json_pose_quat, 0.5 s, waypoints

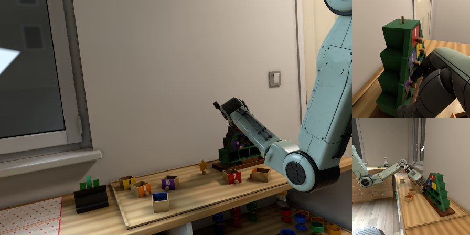R 298 -592 140, 35 -50 -79, -81 -58 1, 41, tips 20 15 149, 19 97 150, 8 52 89, -13 48 79. Base. Camera 372 508 391, 16 -98 -10, -98 -15 -10
{"arm": {"position": [0.298, -0.592, 0.140], "rotation": [0.151, 0.842, -0.431, 0.287], "gripper": 0.041, "thumb": [0.020, 0.015, 0.149], "index": [0.019, 0.097, 0.150], "middle": [0.008, 0.052, 0.089], "ring": [-0.013, 0.048, 0.079]}, "base": [0.000, 0.000, 0.000]}

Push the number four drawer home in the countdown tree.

{"arm": {"position": [0.298, -0.590, 0.140], "rotation": [0.151, 0.842, -0.430, 0.288], "thumb": [0.019, 0.015, 0.149], "index": [0.020, 0.098, 0.150], "ring": [-0.014, 0.049, 0.079]}}
